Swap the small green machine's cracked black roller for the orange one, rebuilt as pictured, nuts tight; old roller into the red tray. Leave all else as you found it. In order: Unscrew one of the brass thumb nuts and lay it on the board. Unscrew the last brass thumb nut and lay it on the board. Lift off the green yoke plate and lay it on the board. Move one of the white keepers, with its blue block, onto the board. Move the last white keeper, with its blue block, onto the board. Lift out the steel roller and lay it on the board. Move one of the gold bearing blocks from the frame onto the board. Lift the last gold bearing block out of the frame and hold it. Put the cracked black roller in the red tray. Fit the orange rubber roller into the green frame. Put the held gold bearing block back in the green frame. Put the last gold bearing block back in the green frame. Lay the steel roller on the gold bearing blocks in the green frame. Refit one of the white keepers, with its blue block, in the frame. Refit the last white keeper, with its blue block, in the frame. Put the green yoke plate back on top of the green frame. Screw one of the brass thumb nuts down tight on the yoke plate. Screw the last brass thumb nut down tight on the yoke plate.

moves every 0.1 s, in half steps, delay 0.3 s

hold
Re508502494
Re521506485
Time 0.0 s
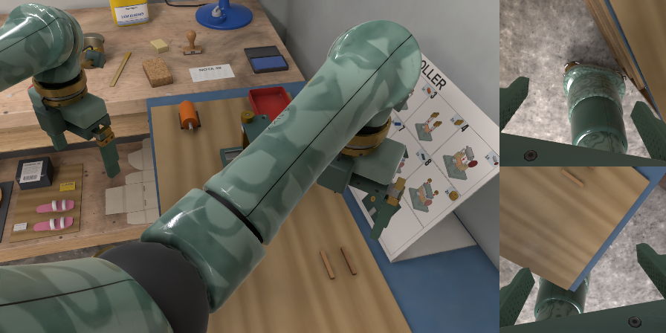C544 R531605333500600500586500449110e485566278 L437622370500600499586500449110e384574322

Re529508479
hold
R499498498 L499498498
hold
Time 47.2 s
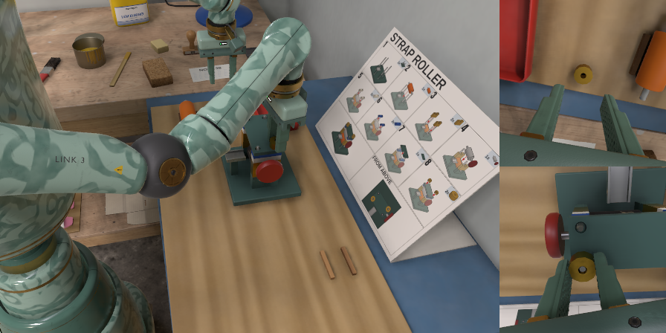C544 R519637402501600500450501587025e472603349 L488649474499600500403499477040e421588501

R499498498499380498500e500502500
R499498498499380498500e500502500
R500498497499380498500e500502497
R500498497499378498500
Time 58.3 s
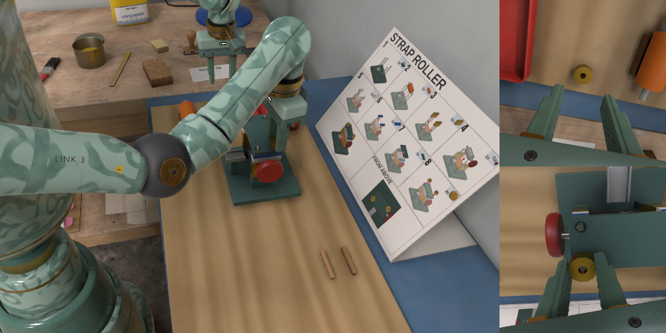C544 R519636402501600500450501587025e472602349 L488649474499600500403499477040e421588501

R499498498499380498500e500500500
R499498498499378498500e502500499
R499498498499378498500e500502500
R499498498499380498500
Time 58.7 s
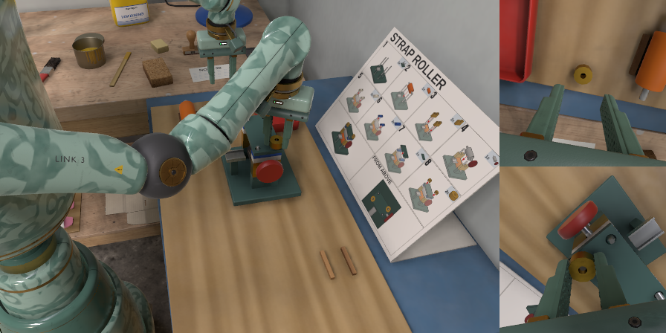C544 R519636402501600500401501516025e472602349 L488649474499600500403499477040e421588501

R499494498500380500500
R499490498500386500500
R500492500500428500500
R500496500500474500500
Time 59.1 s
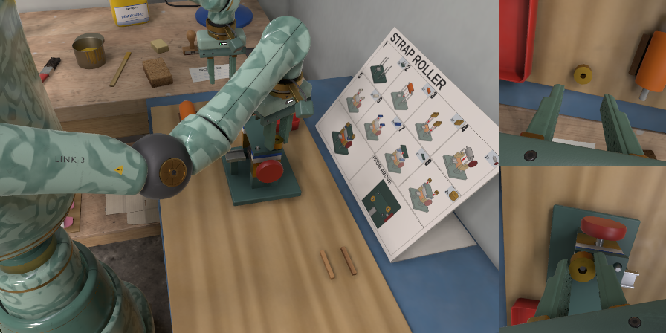C544 R519636402501600500426501433025e473602348 L488649474499600500403499477040e421588501

hold
hold
hold
hold
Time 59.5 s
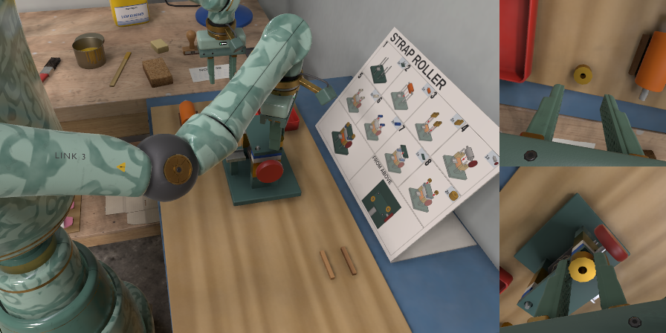C544 R519635402502600500472500404025e475600346 L488649474499600500403499477040e421588501

hold
R497498500
hold
R499498498
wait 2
R500486500 L500472497500500500532
R499476496500508500500 L502444489
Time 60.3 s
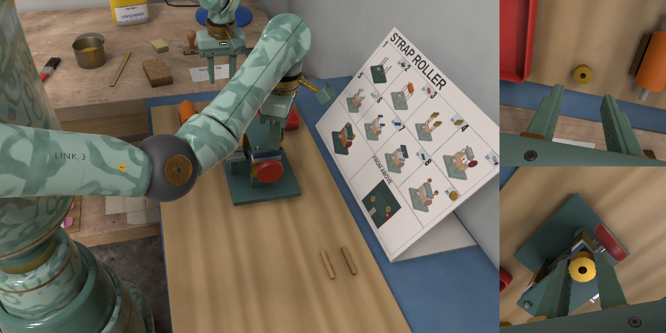C544 R519635401502600500472500404025e475600346 L488649474499600500403499477040e421588501

R499474478500542500500 L513436463
R500480456500580500500 L522446435
R501488437500604500500 L530460416
R501496427501612502500 L533472409
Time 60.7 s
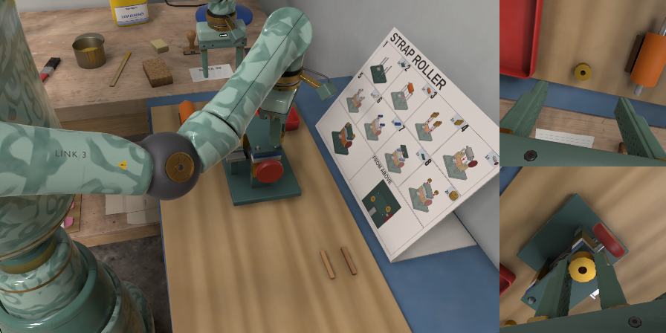C544 R519632401502600500466500406025e476599345 L488642473500600500403500477072e421585501

R500500426501614502500 L533482409
R499500427500616500500 L532488408
R499502427498616501500 L533492406
R499508424498616501500 L535494405
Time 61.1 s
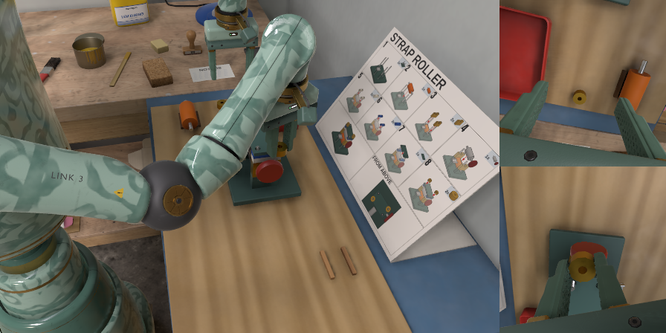C544 R519630388502600500411502455025e477603336 L495634455499600500403499477072e432581494

R500512426500616500500 L535496405
R500516428500616500500 L533498406
R499524431501614502500 L531498410
R501532433500614500500 L530498416
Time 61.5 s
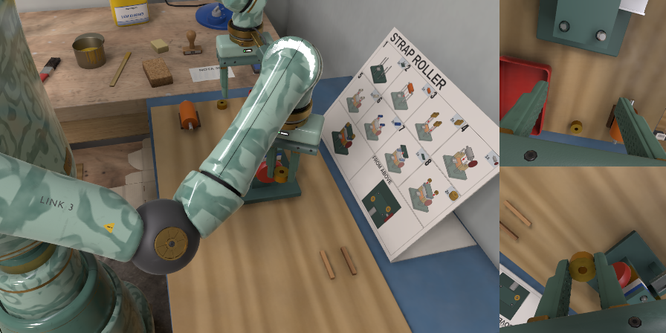C544 R519631372502600499408502539025e478606322 L503633435499600500403499477072e445580481

R501542440500616500500 L524498431
R501550450500616500500 L516498451
R499558461500616500500 L508500477
R499564471499616498500
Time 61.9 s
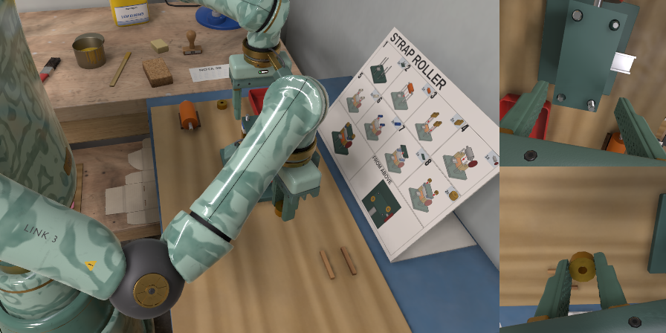C544 R520637357501600500469501595025e474611311 L510633416499600500403499477072e454579465

R499568481497614500500e448554550
R499572488498614501500e446548572
R499572496499610498500e444540590 L500498500
R497568500499600498500e448528592
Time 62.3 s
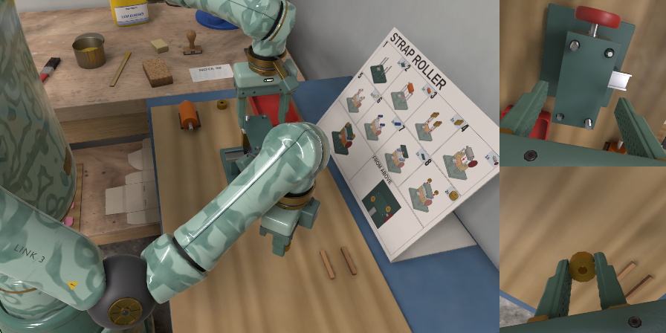C544 R520650349501600500552499585025e464622312 L511633412499600500403499477072e456579458

R497552502497562500500
R497534502499522498500
R500516503
hold
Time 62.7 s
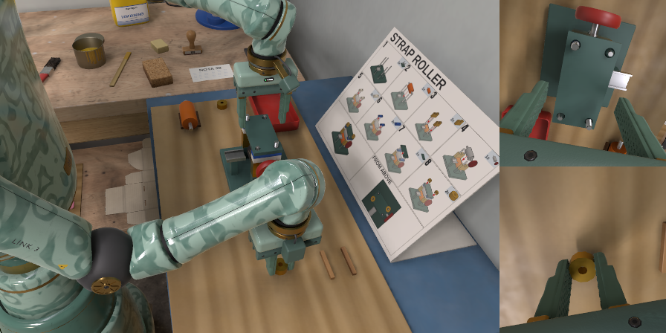C544 R520665348500600501597500526025e453631329 L511633412499600500403499477072e456579458

hold
hold
hold
hold
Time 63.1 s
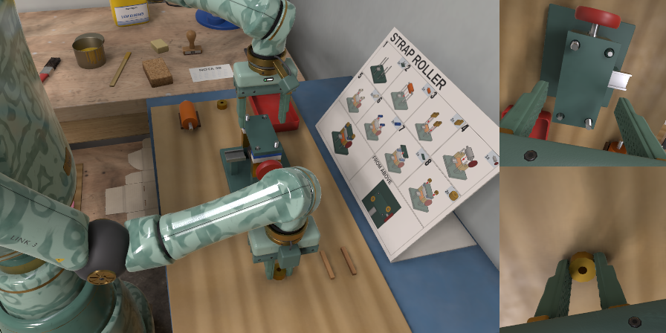C544 R520668348501600500597499522025e451631333 L511633412499600500403499477072e456579458

L497500500
hold
L498500501
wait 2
L500516500
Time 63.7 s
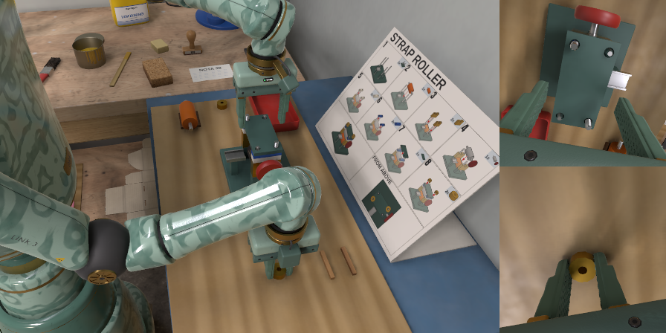C544 R520668349501600500597499523025e451631333 L511633412499600500403499477072e456579458

L500534500
L500540500
L500530500
L498518501
hold
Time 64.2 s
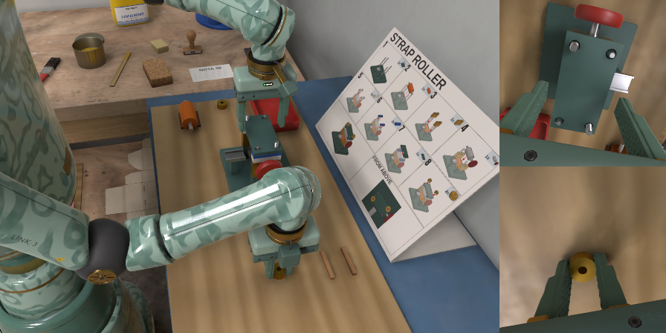C544 R520668349501600500597499523025e451631333 L511636412499600500403499477072e456581458

hold
R499500498500500500515 L499498498499500498474
hold
hold
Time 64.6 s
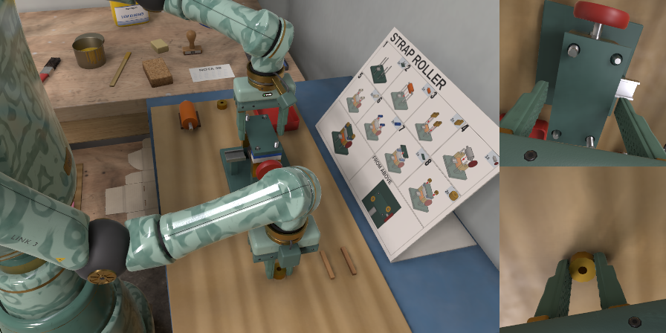C544 R520668349501600500597499523025e451631333 L511641412499600500403499477072e455583458

hold
R500494500 L500496500
R500474500 L500484500
R500450500 L500468500
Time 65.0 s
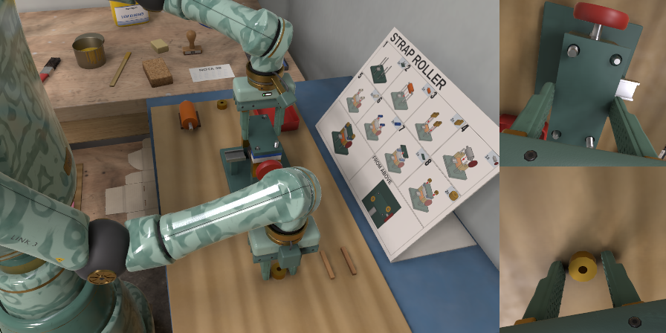C544 R520668348501600500597499523040e451631333 L511641412500600499403500477058e455584458

R502426499e539482442 L498458501
R501416502e564462387 L497460500
R498430501e562452385 L499472498
R495454496e544458424
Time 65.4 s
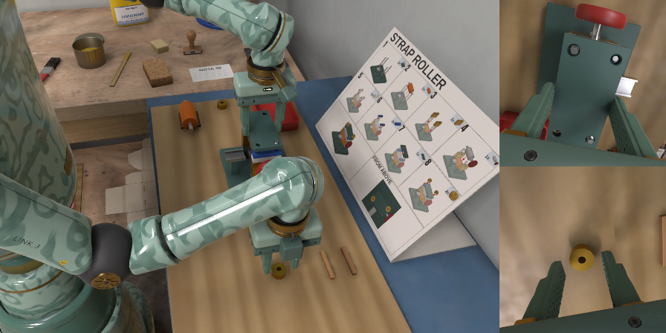C544 R520661349501600500597499523040e452631331 L511637412500600499403500477058e455582458

R496476498e521476465
R497490500
R498496501501500502500
hold
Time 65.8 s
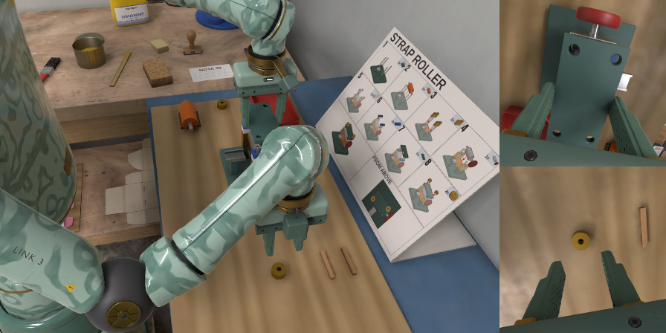C544 R520648348502600499597499523040e464623311 L511633412500600499403500477058e456579459

R498494501500500500532 L494496502
R499468506 L470496507
R496440515 L442496515
R491432546 L419498522
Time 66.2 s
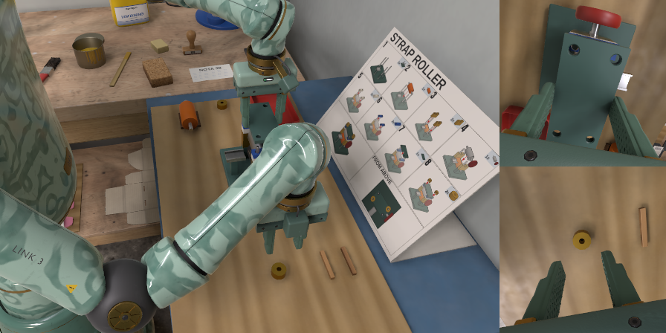C544 R520648348501600500597499523041e465621310 L511633412500600499403500477058e456579459

R488442578501500502500 L406500527
R489460600 L401506527e461510568
R487474608 L401514527
R486486609 L406530524
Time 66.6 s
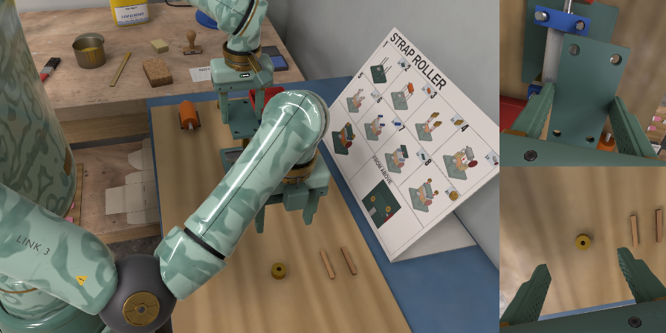C544 R519636355501600500597499523072e472613306 L499633415501600499403501477058e452579469

R486492609 L412546522
R488496610e496488597 L427562519500500503500
R488498605 L445576516
R490498584 L463588510
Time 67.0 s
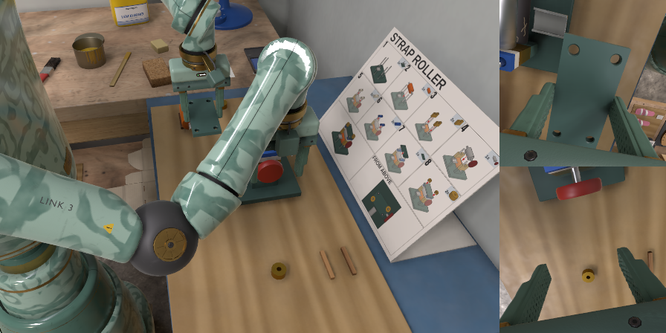C544 R517632378500600500597500523072e477607322 L478638420501600499403500477058e443582482

R492498560 L478590504
R497498530 L487582499
R499500508 L496568498
L500544500
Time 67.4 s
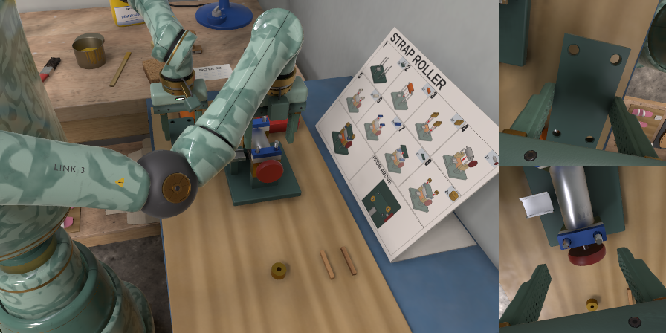C544 R514631398500600499597500523072e475603341 L468655424499600499403499477058e435592487

L500524500
L499510498
hold
hold
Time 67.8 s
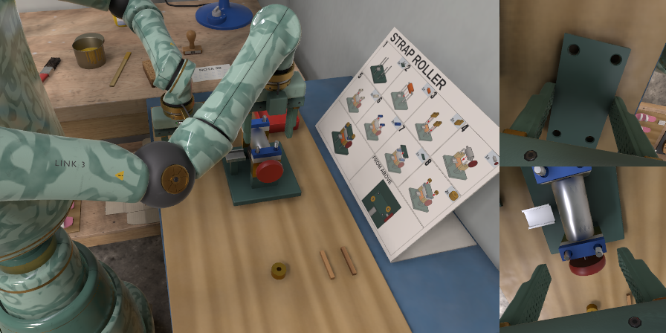C544 R514631400501600500597499523072e474603346 L467669423499600499403499477058e432601486

hold
hold
R500530500
R500560500
R499566498
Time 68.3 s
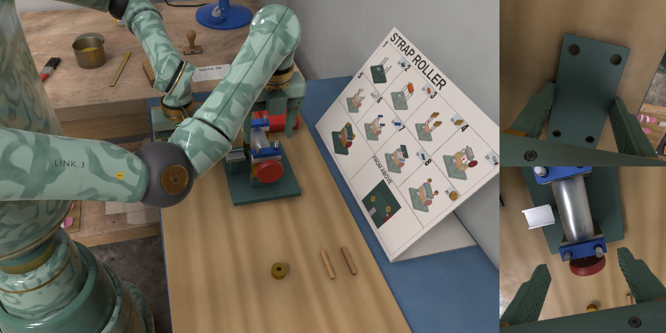C544 R514631400501600500597499523072e474603346 L467669423500600499403499477058e431602485

R499552498
R497530500
hold
R500500500
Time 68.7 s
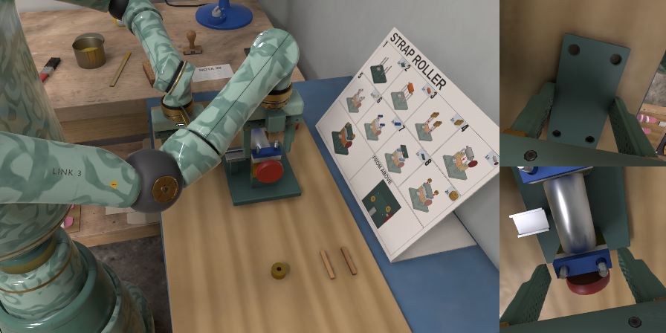C544 R514642400500600500597500523072e469609348 L467669423500600499403499477058e431602485

R500498500500500500474 L500502500500500500514
hold
hold
R500500500
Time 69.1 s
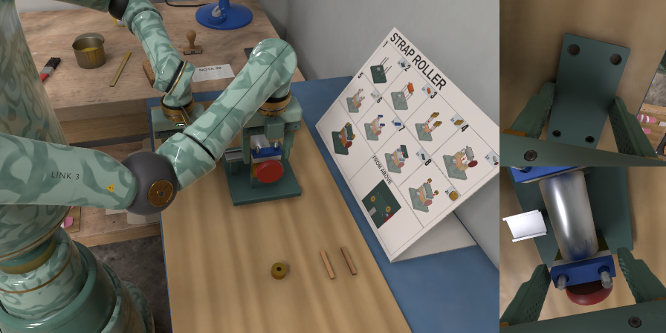C544 R514645400501600500597499523072e467611348 L467669423500600499403499477058e431602485

R500498500 L498496501
R500486500 L498476501
R500470500e517482490 L500452500
R499454498 L500430500
R499444498 L500418500
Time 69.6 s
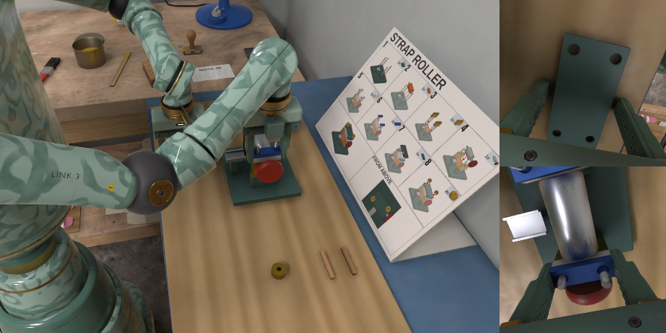C544 R514644401500600500597500523057e467611349 L467669424499600499403499477072e431602485

R498450501 L499430498
R500462500 L499450498
R499480498 L498474501
R499492498
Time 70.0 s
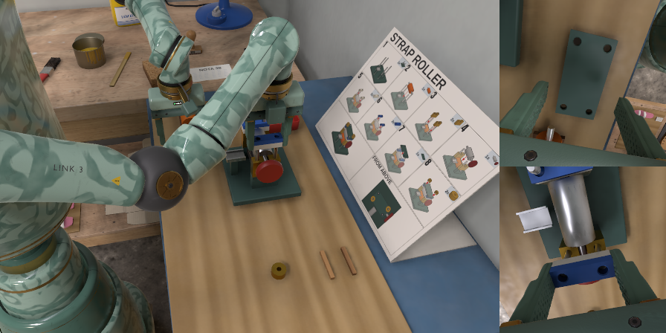C544 R514635401501600500597499523057e471606346 L467654423500600499403500477072e434594488

hold
hold
R499500471 L502474499
R496500441 L506446498
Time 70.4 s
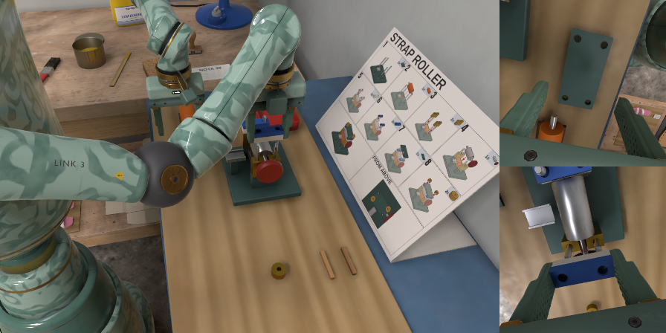C544 R514631400500600500597500523057e474603346 L467649424500600499403499477072e435590489

R496504416 L528436497e518464494
R495510405 L555440497
R497528404 L576454499
R495548412 L586470499
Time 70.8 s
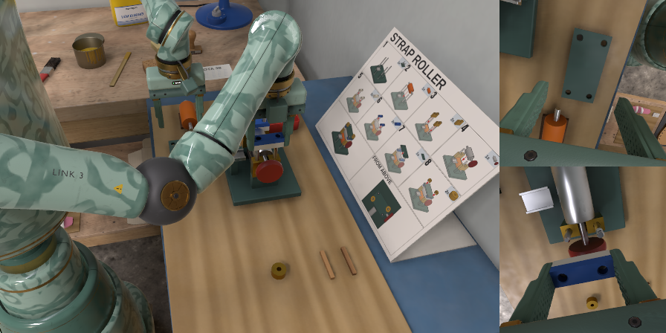C544 R514631393501600500597499523057e475605339 L469642424500600499403499477072e436586489

R495568429e464552447 L592482497
R497582448500500500500e453558470 L593490499
R498594467e445560496 L592496500
R499596481e443556514 L584500500
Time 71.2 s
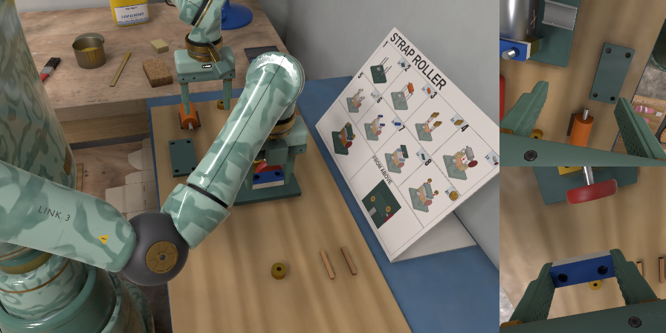C544 R513639374501600501597499523057e474612322 L485633423499600499403499477072e442580484

R498586494e450544524 L567500501
R499572498e455536530 L547500500
R499550498e465524530 L524500500
R497530500e476516522 L507500500
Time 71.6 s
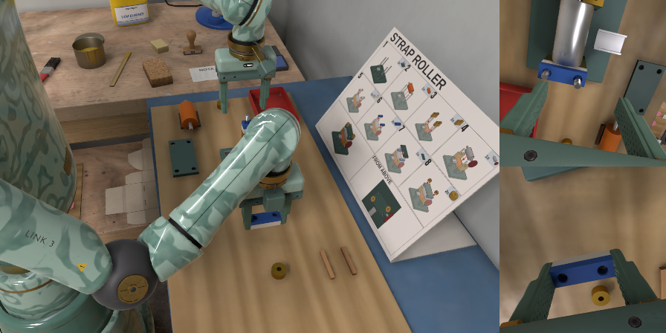C544 R513658367500600501597500523057e463624319 L504633423498600498403498477072e450580473

R498512501 L500500500502500499500
R498504501
L500498500
hold
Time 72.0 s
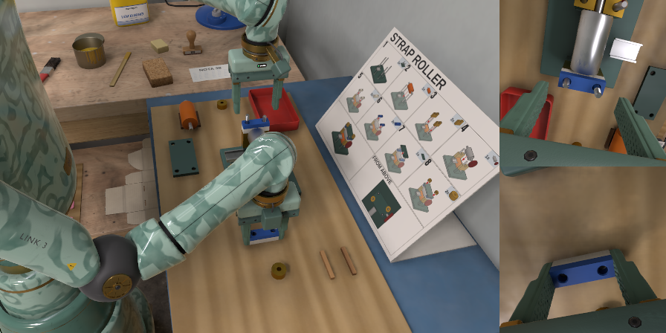C544 R513668367500600501597499523057e456629325 L508633423499600499403499477072e452580469

L500504500
L500530500
L502556499502498499500
L500562500
L499552498
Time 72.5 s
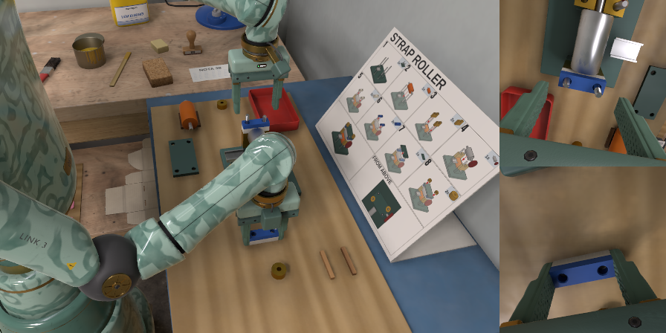C544 R513668367500600501597499523057e455630325 L509633423499600499403499477072e452580468

L498530501
hold
hold
R498502501500500500515 L499498498499500498474
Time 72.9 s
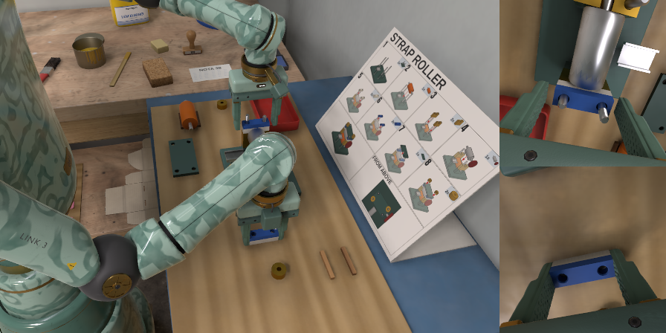C544 R513668367500600501597500523057e455630325 L509645423499600500403499476072e451587467

hold
R500500500 L500500500
hold
R500494500 L500496500
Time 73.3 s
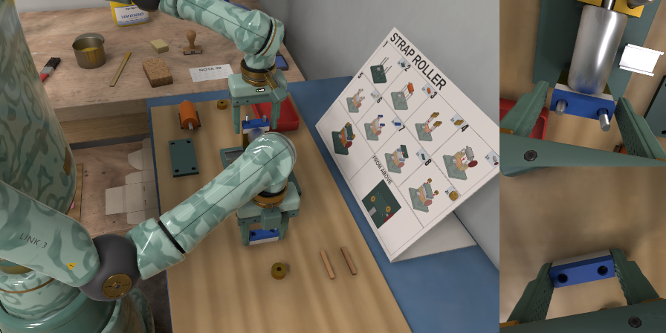C544 R513668367500600500597500523073e455630325 L509646423500600500403500476067e451587467

R500474500 L500486500
R500452500 L500472500
R498430501 L497454500
R500418500 L497444500
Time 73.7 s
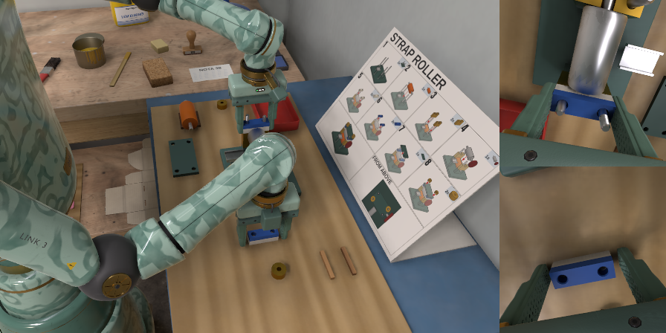C544 R513668367500600501597500523072e455630325 L509646423500600500403500476058e451587467

R500428500 L500450500
R499450498 L500462500
R499474498 L499480498
R500490500 L499492498
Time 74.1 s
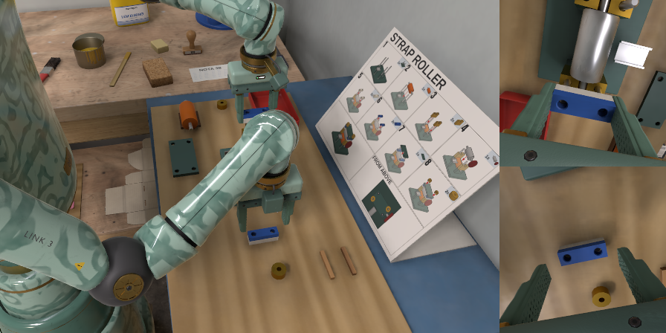C544 R513655367501600501597499523072e462625321 L509637423501600500403501476058e451583468

hold
hold
R498472501502500499482 L485500531
R499444508 L469500562
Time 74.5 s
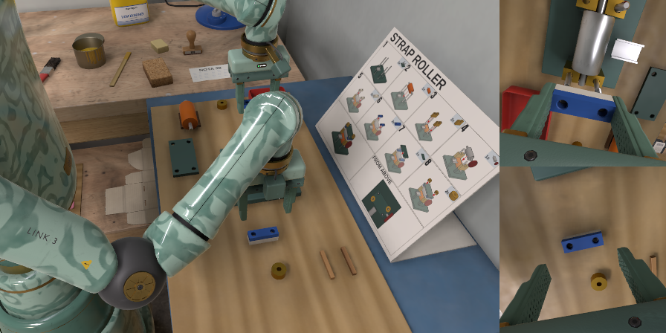C544 R513648367500600500597499523072e466621318 L509632423500600500403500476058e452580469

R499432533500500500500 L458502588498500501500
R498438561 L453506599
R497454581 L453518601
R496472590 L455534597
